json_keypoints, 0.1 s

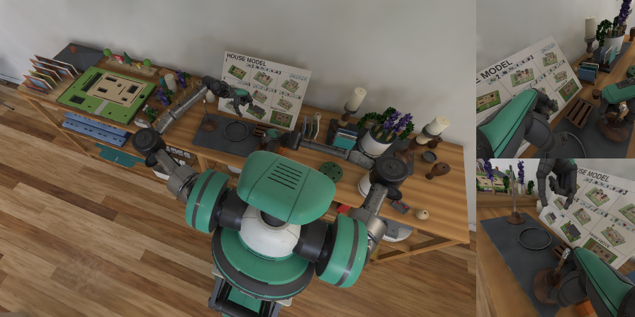R 469 139 855, -19 32 -93, 86 50 0, 17, tips 16 25 124, 15 68 125, 7 45 63, -10 42 56, -22 42 51. L 551 262 962, -15 -33 -93, -91 42 -1, 29, tips 15 -16 124, 15 -77 126, 6 -44 74, -10 -41 66, -21 -39 60. Base. Camera -134 7 1815, 45 20 -87, 37 -93 -2
{"right": {"points": [490.7, 100.7, 966.5, 452.5, 129.2, 854.8, 484.6, 147.9, 854.8], "thumb": [15.9, 24.7, 124.2], "index": [15.4, 68.4, 125.3], "middle": [6.5, 45.3, 62.6], "ring": [-10.5, 42.5, 56.1], "little": [-22.2, 42.3, 50.9]}, "left": {"points": [568.9, 300.7, 1074.3, 529.1, 272.1, 962.0, 573.7, 251.3, 962.3], "thumb": [15.4, -16.2, 124.0], "index": [15.1, -76.9, 125.7], "middle": [6.5, -44.0, 74.3], "ring": [-10.0, -40.5, 66.1], "little": [-21.1, -39.0, 59.6]}, "base": [0.0, 0.0, 0.000]}

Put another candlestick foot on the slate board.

{"right": {"points": [490.8, 100.8, 952.9, 459.2, 133.3, 841.2, 478.4, 144.4, 841.2], "thumb": [17.1, 41.7, 119.5], "index": [17.0, 51.7, 121.1], "middle": [6.5, 44.9, 62.8], "ring": [-10.7, 42.7, 55.9], "little": [-21.7, 41.9, 51.1]}, "left": {"points": [568.6, 300.8, 1075.0, 528.9, 272.1, 962.7, 573.5, 251.3, 963.1], "thumb": [15.7, -16.6, 124.0], "index": [15.5, -76.2, 125.7], "middle": [6.5, -44.0, 74.4], "ring": [-10.0, -40.5, 65.6], "little": [-21.2, -39.1, 59.5]}}
